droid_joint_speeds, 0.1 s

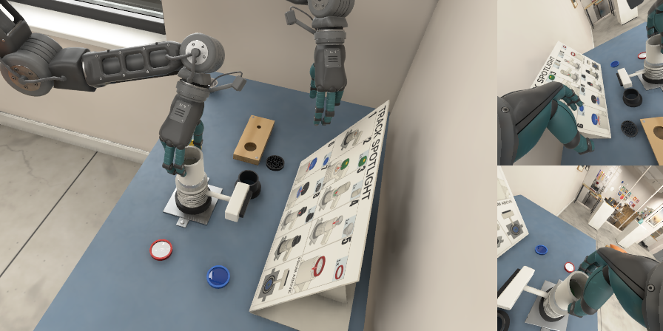R joints 21 -9 -26 83 -36 -115 99, 511 -125 153, 1 1 -100, 9 -100 -1, 54, tips 13 9 124, 24 78 125, 6 77 125, -10 43 56. L joints 48 16 -33 60 54 -68 -36, 678 135 201, -2 3 -100, -62 79 3, 71, tips 15 -4 125, 23 -90 126, 6 -90 126, -10 -40 66. Torso joints 503. Base. Camera 893 -536 788, -32 56 -76, 84 54 4

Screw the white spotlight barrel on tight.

[-0.01, 0.00, 0.00, 0.01, 0.00, 0.00, 0.00, 0.37, -0.002, -0.024, 0.000, 0.000, 0.028, 0.000, 0.000, 0.032, 0.000, 0.000, 0.000, 0.000, -0.01, 0.00, 0.00, 0.01, 0.00, 0.00, 0.00, 0.26, 0.000, 0.000, 0.000, 0.000, 0.000, 0.000, 0.000, 0.000, 0.000, 0.000, 0.000, 0.000, 0.000, 0.000, 0.000, 0.00]
